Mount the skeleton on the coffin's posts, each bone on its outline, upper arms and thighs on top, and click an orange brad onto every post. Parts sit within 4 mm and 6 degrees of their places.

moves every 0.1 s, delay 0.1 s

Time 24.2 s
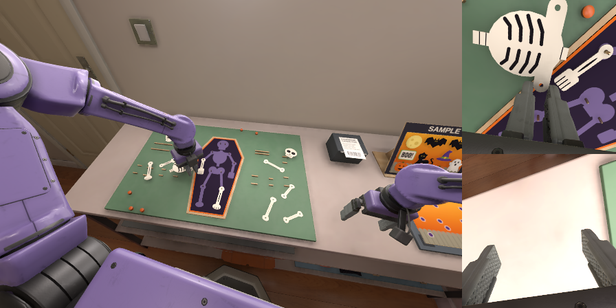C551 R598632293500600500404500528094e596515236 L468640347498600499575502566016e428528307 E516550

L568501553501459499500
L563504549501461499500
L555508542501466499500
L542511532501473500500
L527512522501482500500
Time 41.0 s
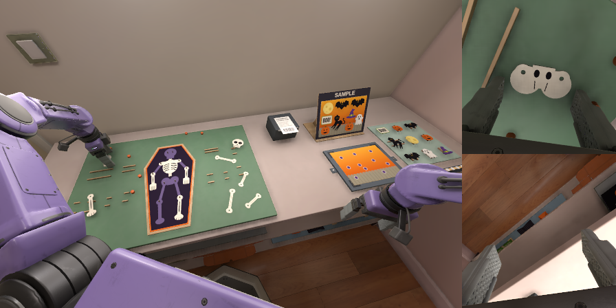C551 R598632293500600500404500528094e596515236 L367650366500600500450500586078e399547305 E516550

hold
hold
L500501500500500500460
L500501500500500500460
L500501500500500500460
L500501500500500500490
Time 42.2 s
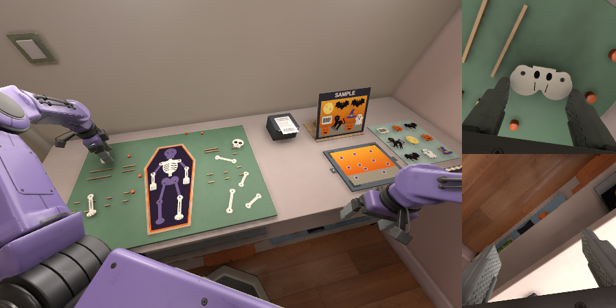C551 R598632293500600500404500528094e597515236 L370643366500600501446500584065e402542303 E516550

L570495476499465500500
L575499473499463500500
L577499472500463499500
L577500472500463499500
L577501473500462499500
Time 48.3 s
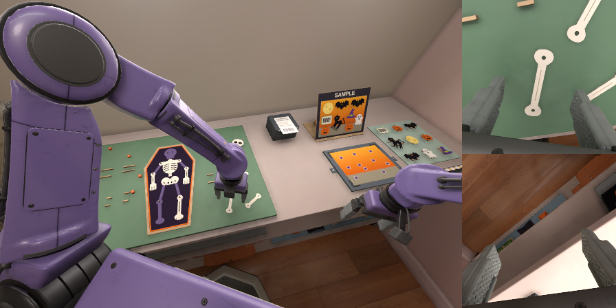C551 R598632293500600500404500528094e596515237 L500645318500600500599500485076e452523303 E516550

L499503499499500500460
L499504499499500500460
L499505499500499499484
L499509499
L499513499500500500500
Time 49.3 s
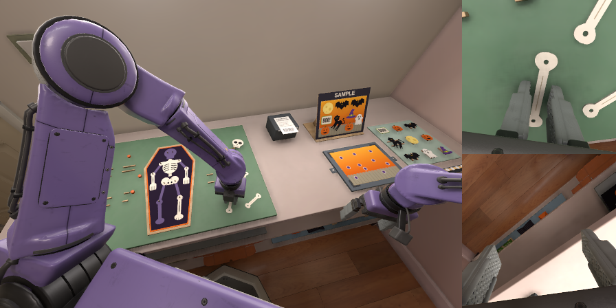C551 R598632293500600500404500528094e596515237 L500651318500600500599500485022e455526305 E516550

hold
L500502500500500500478
hold
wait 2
L500499500
L500487500
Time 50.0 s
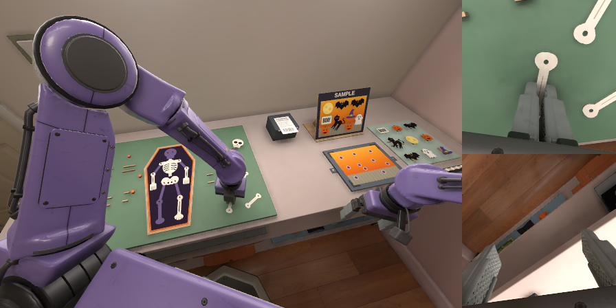C551 R598632293500600500404500528094e596515237 L500651318500600500599500485009e456526305 E516550

L498474501500499500500
L487470503500495500500
L473475505500491500500
L455485509499485500500
L442493512499482500500
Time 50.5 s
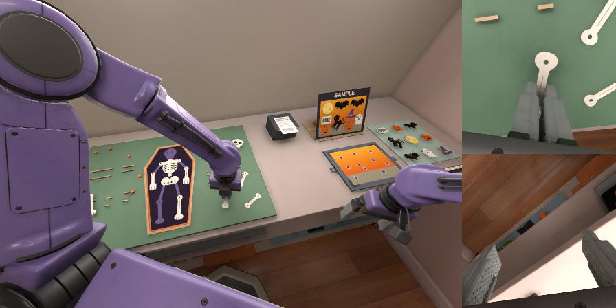C551 R598632293500600500404500528094e596515237 L494641319500600500600500492009e447521301 E516550

L435498514499480500500
L432499514500479500500
L431500514500479501500
L433502513500479501500
L441507512500482501500
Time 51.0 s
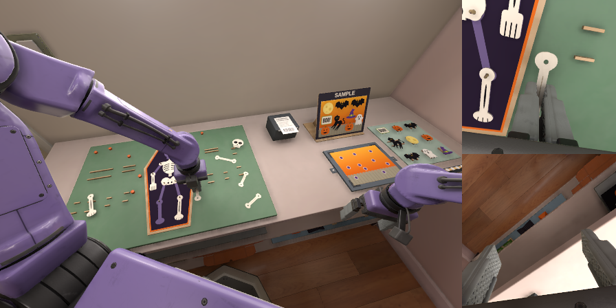C551 R598632293500600500404500528094e596515237 L466640325502600499597499522009e428518295 E516550

L451512510500484501500
L465512507500489502500
L478510505500492501500
L489506503
hold
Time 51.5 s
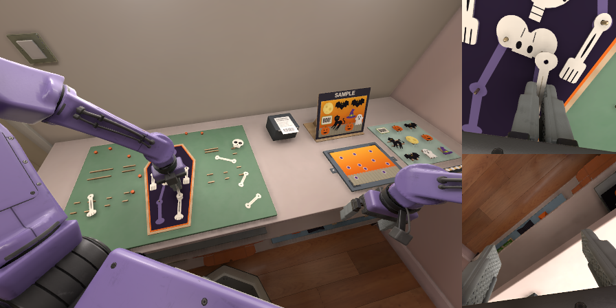C551 R598632293500600500404500528094e596515236 L449644329501600499591499541009e419519293 E516550

hold
hold
hold
L500502500501500501500
L500504500
L500506500500501501500
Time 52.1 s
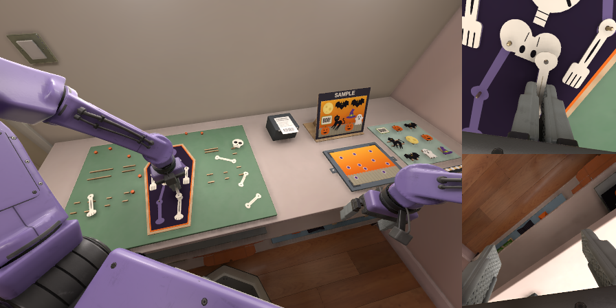C551 R598632293500600500404500528094e596515237 L449645329500600500591500541009e421519294 E516550

L500507500
L500508500
L500509500
L500506500
hold
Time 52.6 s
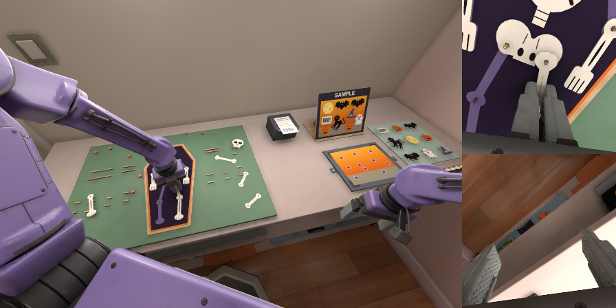C551 R598632293500600500404500528094e596515237 L449648329500600500591500540009e422521296 E516550

hold
hold
L500500500500500500513
hold
hold
hold
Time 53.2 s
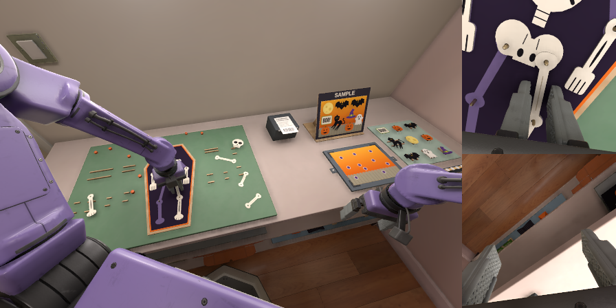C551 R598632293500600500404500528094e596515237 L449649329500600500591500540022e422521297 E516550

L500495500
L500485500
L508478501501497500500
L520477503500492500500
L538482506500486500500
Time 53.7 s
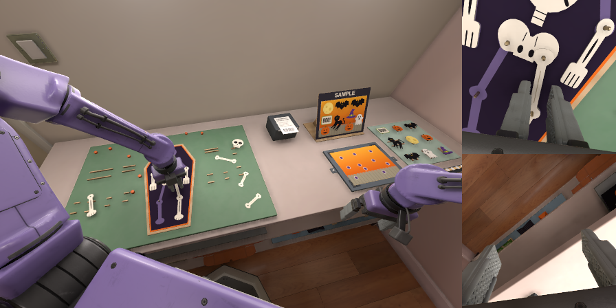C551 R598632293500600500404500528094e597515237 L450644329500600500591500542022e421519294 E516550

L554489511500482500500
L566496513500479500500
L571499514500477500500
L573500513500477500500
L573500513500477499500
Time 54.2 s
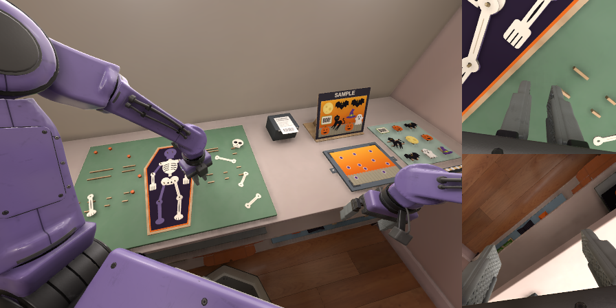C551 R598632293500600500404500528094e596515236 L474640334499600500575501566022e438517297 E516550

L573501513500477499500
L573503514500477499500
L567507513500478499500
L558513511500481499500
L541514507501486499500
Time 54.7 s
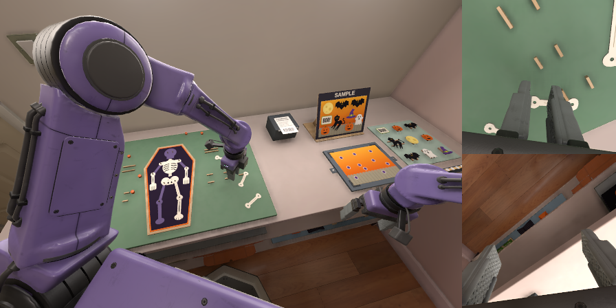C551 R598632293500600500404500528094e596515237 L505641340499600500549501587022e462524301 E516550

L522510504501492499500
hold
L501501502
hold
L500500501500500500500
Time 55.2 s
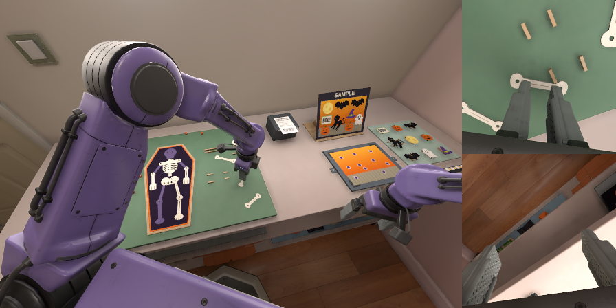C551 R598632293500600500404500528094e596515237 L513645341500600500540500592022e470529302 E516550

L500500500
hold
L499501500500500500540
L499502500500500500540
L499503500500500500540
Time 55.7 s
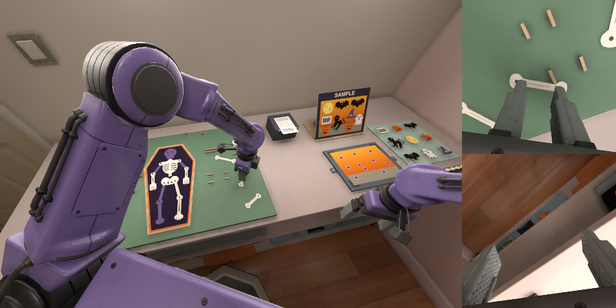C551 R598632293500600500404500528094e596515237 L513645341500600500540500592045e470529302 E516550

L500504500500500500524
L500507500
L500511499
L500513499
L500513500
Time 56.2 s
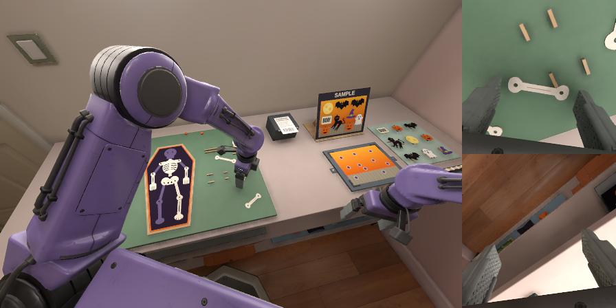C551 R598632293500600500404500528094e596515237 L513648341500600500540500592084e471531303 E516550

L500510500
hold
hold
hold
L500502500500500500460
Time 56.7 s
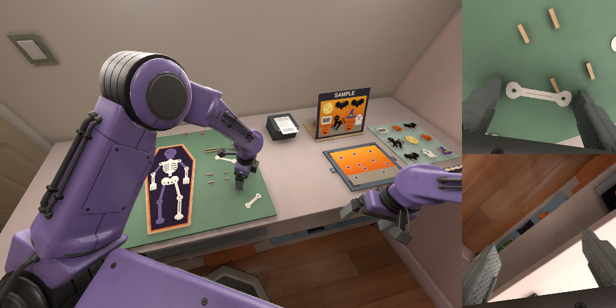C551 R598632293500600500404500528094e596515237 L513651341500600500540500592084e472533304 E516550

L500502500500500500460
L500502500500500500460
L500502500500500500490
L500499500500500500490
L500488500500500500490e498492494
L498475501500499500500e493485490
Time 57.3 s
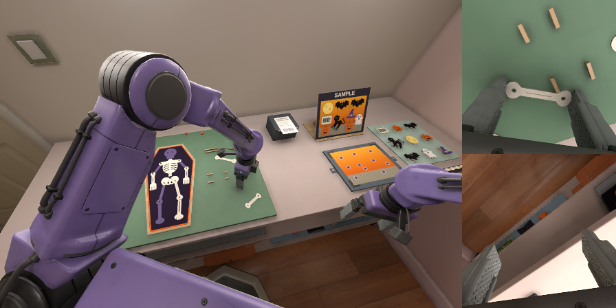C551 R598632293500600500404500528094e596515237 L513650341500600500540500592072e472532304 E516550

L487470503500493500500e487480488
L472474507500484500500e482480491
L454484512499475500500e478483494
L441492516499469500500e475486497
L433498518499466500500
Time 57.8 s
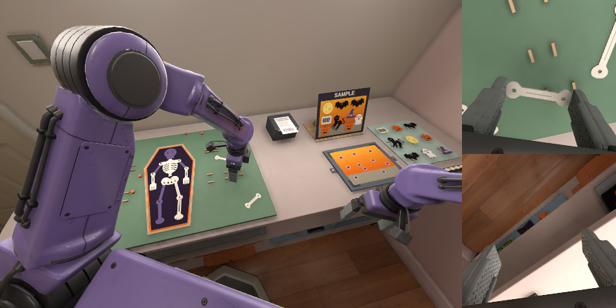C551 R598632293500600500404500528094e596515237 L502641344500600500521500598072e466525300 E516550

L430499518500465501500
L430500518500464501500
L430500518500464501500
L431501518500465501500
L432502518500466501500
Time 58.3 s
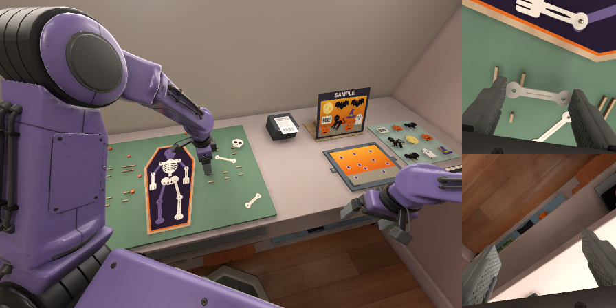C551 R598632293500600500404500528094e596515237 L472640352500600500468500595072e454522301 E516550

L440507515500469501500
L450511513500473501500
L466512509501481501500
L479510506501488501500
L490506503500494500500
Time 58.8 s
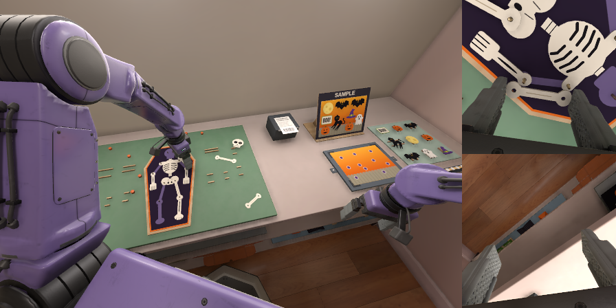C551 R598632293500600500404500528094e597515236 L450644358500600500433500574072e446524304 E516550

hold
hold
hold
hold
L501502499501500500500
L501503500
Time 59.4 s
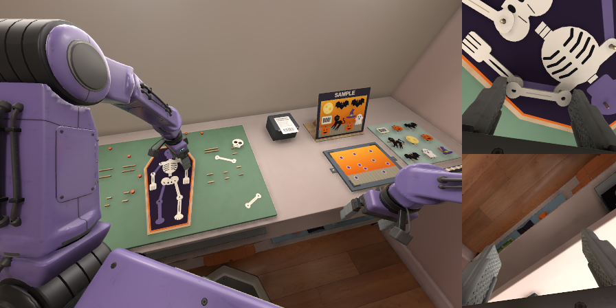C551 R598632293500600500404500528094e596515236 L448645358500600499430500572072e445525305 E516550

L501505500
L500507500
L500508500
L500509500
hold
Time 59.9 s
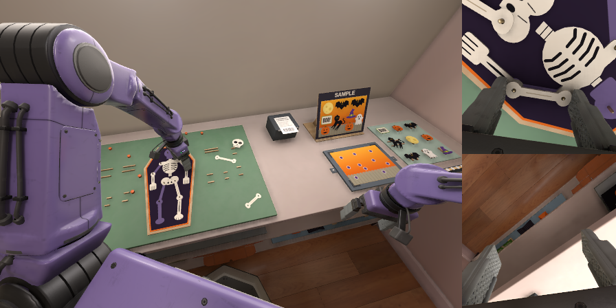C551 R598632293500600500404500528094e596515236 L449647358500600500430500572072e445526306 E516550

hold
hold
hold
L500500500500500500511
hold
hold
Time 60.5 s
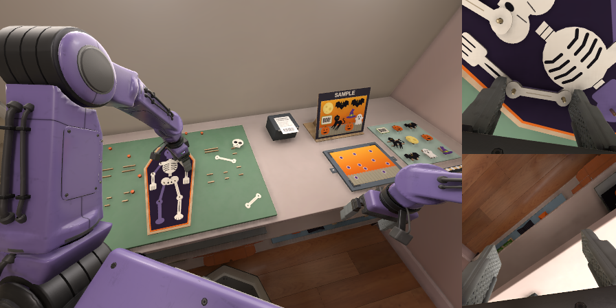C551 R598632293500600500404500528094e596515236 L449649358500600500430500572083e445527307 E516550

hold
L500495500
L500485500
L504478497500507500500
L512477492500519500500
L523483486500533500500
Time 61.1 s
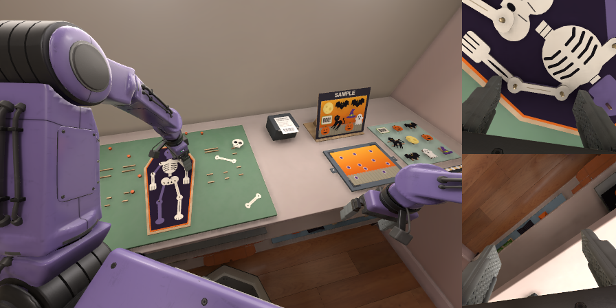C551 R598632293500600500404500528094e596515236 L449645358500600500431500573083e445525305 E516550

L534489481500545500500
L541495477500552500500
L545498475500556500500
L546499475500556500500
L546500474500556500500e505498497
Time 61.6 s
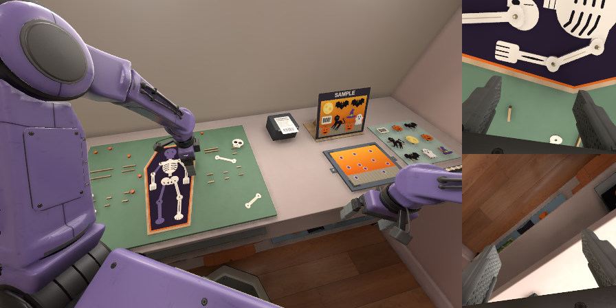C551 R598632293500600500404500528094e596515236 L463640350500600501489499599083e444520300 E516550

L546500474500556500500e506499499
L546500474500557500500e505501501
L546500474500557499500e503503504
L545500474500556499500
L545500475499556499500
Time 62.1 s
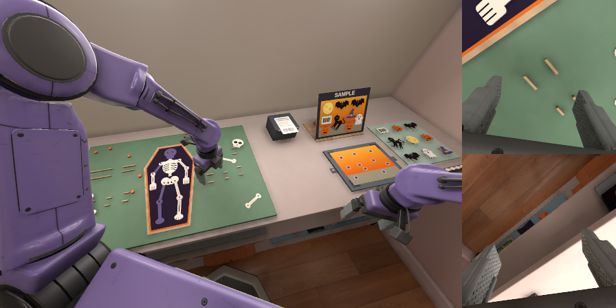C551 R598632293500600500404500528094e596515237 L483640339500600501568500573083e447520300 E516550

L546500475500556500500
L546500475500556500500
L546500474500556500500
L546501474499556500500
L545503474499556499500
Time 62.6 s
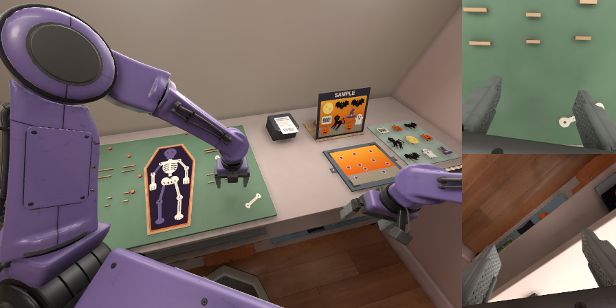C551 R598632293500600500404500528094e596515237 L503640328500600500600500497083e450524304 E516550

L541507477500553499500
L534513481500546499500
L524513486500534499500
L513509492
L505503497500507500500
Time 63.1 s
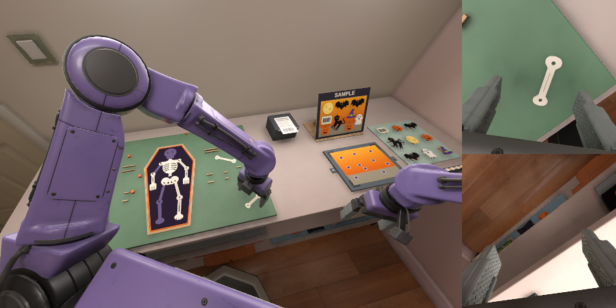C551 R598632293500600500404500528094e596515237 L519644318500600500571500430083e457533310 E516550

hold
hold
L500500500
L500501500500500500460
L500502500500500500460
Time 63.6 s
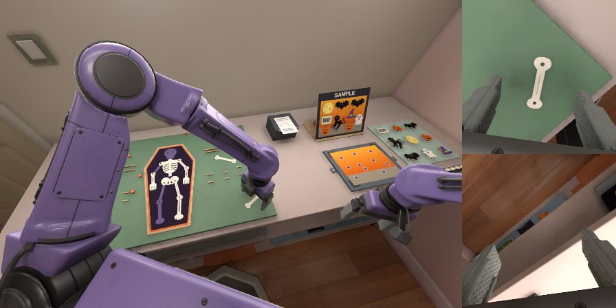C551 R598632293500600500404500528094e596515237 L521645318500600500567500425083e458534311 E516550

L499503500500500499460
L499504500500500499477
L499507500
L500511500
L500514500
